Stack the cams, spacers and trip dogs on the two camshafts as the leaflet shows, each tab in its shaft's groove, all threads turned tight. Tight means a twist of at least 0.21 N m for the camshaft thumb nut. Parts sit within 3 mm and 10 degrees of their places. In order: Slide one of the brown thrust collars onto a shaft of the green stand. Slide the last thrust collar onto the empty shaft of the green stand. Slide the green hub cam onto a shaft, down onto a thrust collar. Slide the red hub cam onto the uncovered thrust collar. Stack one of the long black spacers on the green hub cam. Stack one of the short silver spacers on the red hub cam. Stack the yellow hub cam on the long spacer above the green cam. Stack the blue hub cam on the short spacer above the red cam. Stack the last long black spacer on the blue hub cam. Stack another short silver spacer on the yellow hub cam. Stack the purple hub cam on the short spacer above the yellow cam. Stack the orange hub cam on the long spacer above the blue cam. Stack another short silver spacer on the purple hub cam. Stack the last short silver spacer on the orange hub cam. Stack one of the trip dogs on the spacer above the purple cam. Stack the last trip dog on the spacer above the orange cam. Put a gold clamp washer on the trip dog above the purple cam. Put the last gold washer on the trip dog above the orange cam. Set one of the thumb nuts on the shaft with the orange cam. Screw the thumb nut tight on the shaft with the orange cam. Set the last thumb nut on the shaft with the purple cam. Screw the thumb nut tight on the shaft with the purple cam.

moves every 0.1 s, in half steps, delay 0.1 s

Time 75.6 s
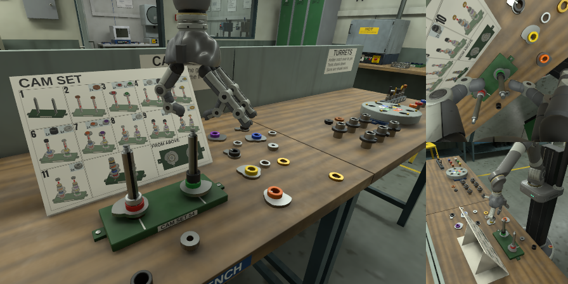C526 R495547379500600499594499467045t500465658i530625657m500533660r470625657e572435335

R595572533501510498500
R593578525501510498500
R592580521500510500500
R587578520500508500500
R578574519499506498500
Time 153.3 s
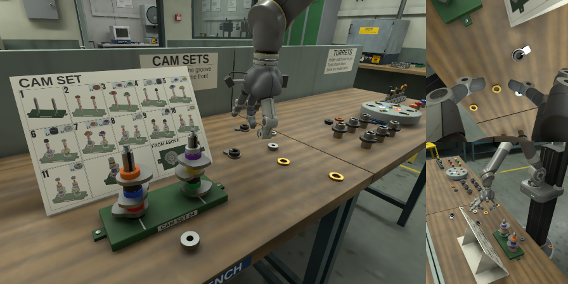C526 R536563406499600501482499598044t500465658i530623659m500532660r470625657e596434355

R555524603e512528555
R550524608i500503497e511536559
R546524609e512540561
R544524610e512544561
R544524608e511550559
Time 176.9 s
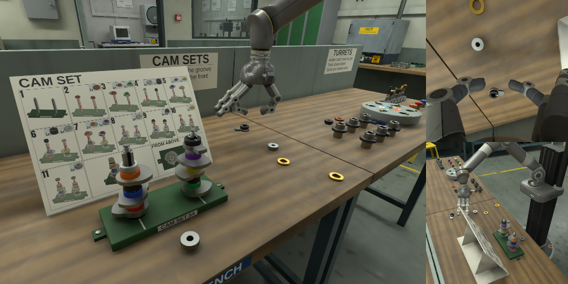C526 R537566449499600499400499497044t500465657i530625657m500533660r470625657e599456384

R488548603502542501500
R488550595502534501500
R492546571502520501500
R494538543502508501500
R495520518
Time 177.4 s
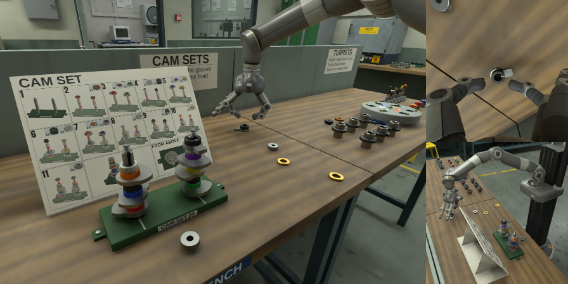C526 R535578471498600499403499524044t500465657i530625657m500533660r470625657e590478395

hold
hold
R500500500
R500504500
R500516500
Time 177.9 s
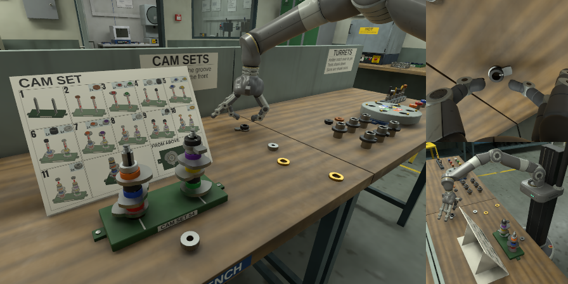C526 R534579472498600500403498524044t500465657i530625657m500533660r470625657e590479395

R499528498
R499534498
R500532500
R500522500
R500512500
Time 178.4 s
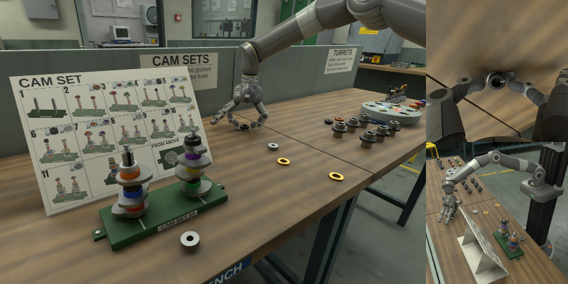C526 R534587472498600500403498524044t500465657i530625657m500533660r470625657e589482396

R500506500
hold
hold
Rt500506500m500495500
hold
Rm500495500
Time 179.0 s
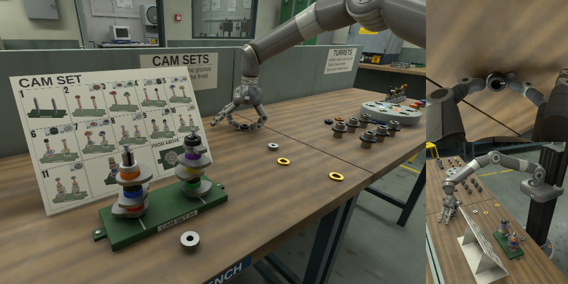C526 R534587472498600500403498524037t500469658i530625657m500529660r470625657e589483397

Rt500504500m500495500
Rt500498500
Rt500500499m500497499r500499501
Rt500506497i500497503m500489495r500494505
Rt500512495i500493506m500482491r500493506
Rt500514494i500491508m500480490r500492506
Rt500515494i500492506m500479491r500492506
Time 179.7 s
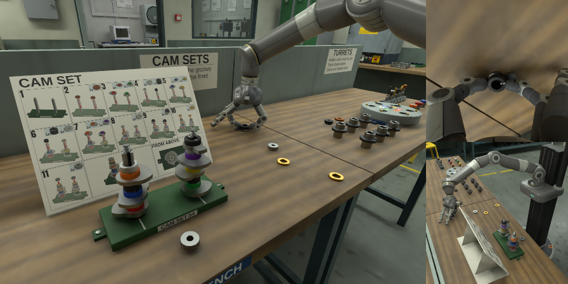C526 R534587472498600500403498524031t500470658i530620661m500524658r470619662e589483396

Rt500516493i500491506r500492506
Ri500494504r500492505
Rr500492505
R500494500i500502499r500492505
R500480500t500516492r500492505
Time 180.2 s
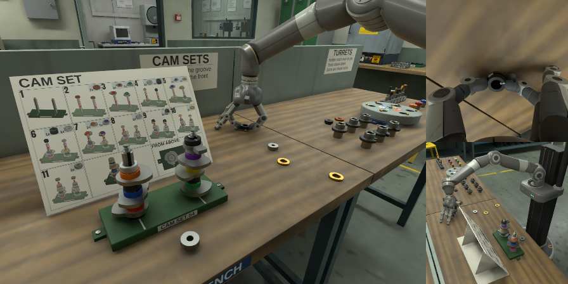C526 R534587472498600500403498524030t500471659i530606672m500524659r470607670e589482396

R499458498500496500500t500516492m500479490r500492504
R498432494500492500500r500493503
R497410482500484500500
R494396466500476500500r500496502
R489396449500468500500
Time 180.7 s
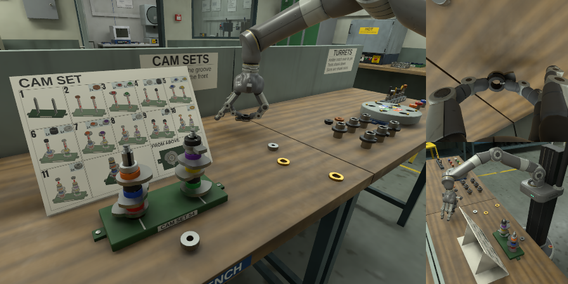C526 R534571469498600500401498514028t500473658i530608671m500523659r470597675e591470391

R487404433499464498500e521426458
R483416420499462498500
R483426407499460498500
R480434402498456501500
R477440400498454501500
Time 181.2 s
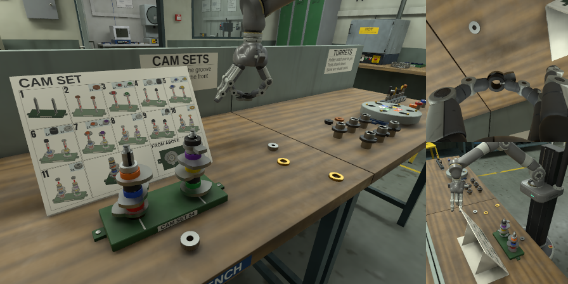C526 R529545445498600500403498474028t500473658i530608671m500524659r470594677e598449377

R472446402498454499500
R463454400498452499500
R454464399498450499500
R448474401499450498500
R441482405500450500500
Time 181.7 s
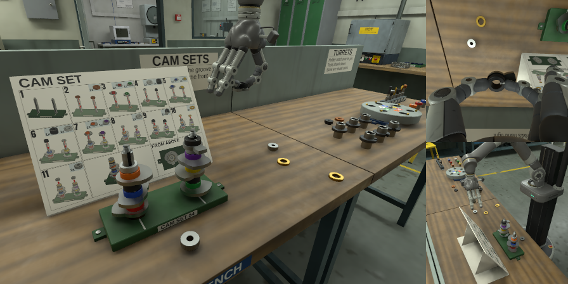C526 R520535420499600500422499437028t500473658i530608671m500524659r470594677e598438364

R435490406498450501500e482498489
R432496409498452499500
R430500410498452501500
R430498408498452501500
R431498407500452500500
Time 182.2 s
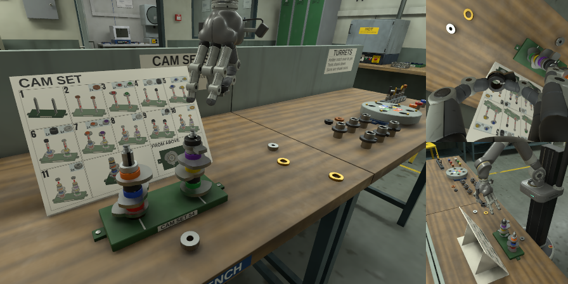C526 R502533395499600499460499408028t500473658i530608671m500524659r470594677e590439361

R430498410500454500500
R430500410498456501500
R428498409499458502500
R428498409501460502500
R430500408500464500500e441526490
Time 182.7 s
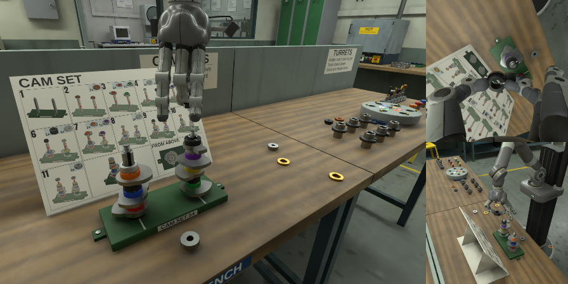C526 R482533369500600498503498400028t500473658i530608671m500524659r470594677e576443358

R430502408498466501500e438532487
R434506415499472502500e440530480
R443512425501478502500e446528478
R459520445501484502500e456524486
R477528469
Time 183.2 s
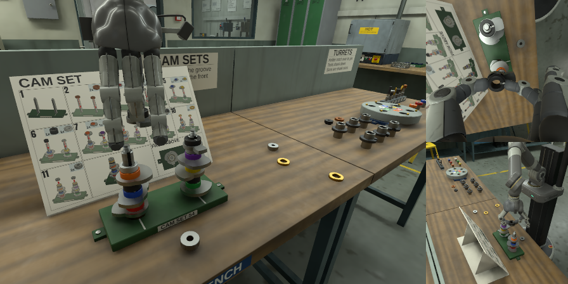C526 R465535346501600499530498405028t500473658i530608671m500524659r470594677e561452353

R490522488499498502500
hold
R500500500
R500498500500500500500
hold
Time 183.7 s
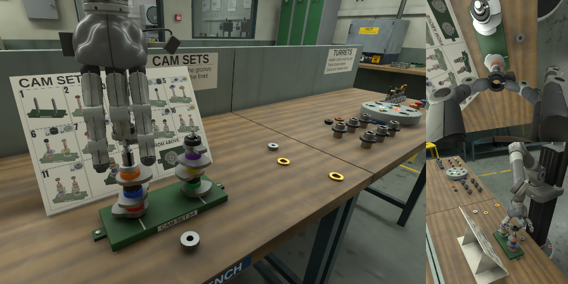C526 R462539343500600498532498405028t500473658i530608671m500524659r470594677e559453353

hold
R502508501506502498500
R501516502510504497500
R499520498508502498500
R500520500
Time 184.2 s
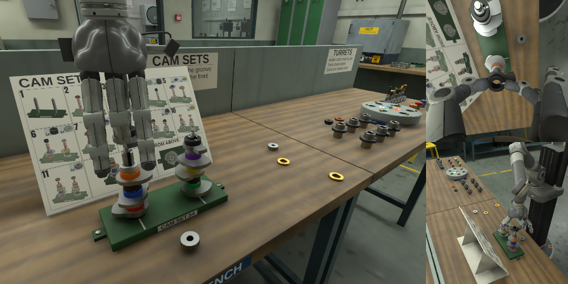C526 R462542343502600503531502405028t500473658i530608671m500524659r470594677e557453352

R502516501
R500514500
R500514500
R500514500
R501516502
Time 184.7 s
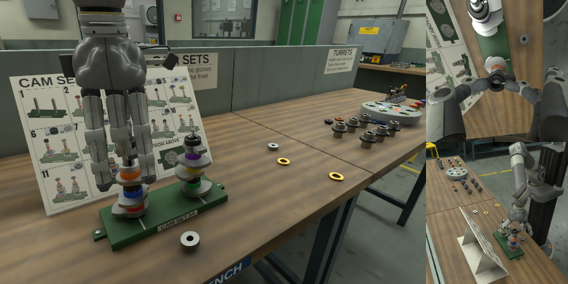C526 R462547343502600503531503405028t500473658i530608671m500524659r470594677e556455352

R500518500
R502518499498500501500
R502516499
R501512502
R500508500
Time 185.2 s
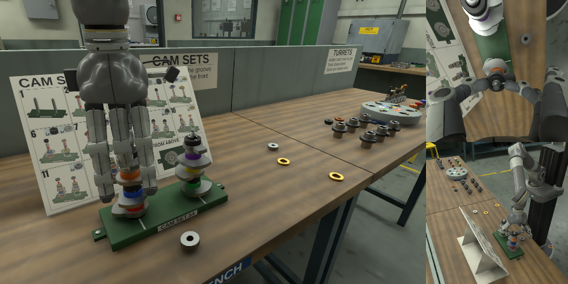C526 R462552343502600503531502405028t500473658i530608671m500524659r470594677e556457354

R502504499
R502500499498500501500
R500498500
hold
R500500500t500512494m500483493
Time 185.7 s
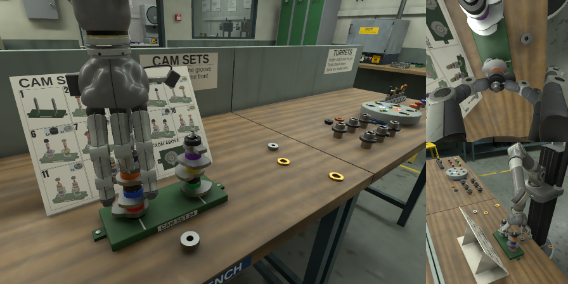C526 R462553343501600502531501405028t500473658i530608671m500524659r470594677e556457354

Rt500504498m500494498
Rt500499500m500501500
Rt500498500m500501500
Rt500497500m500502500
R500498500t500496500m500503499
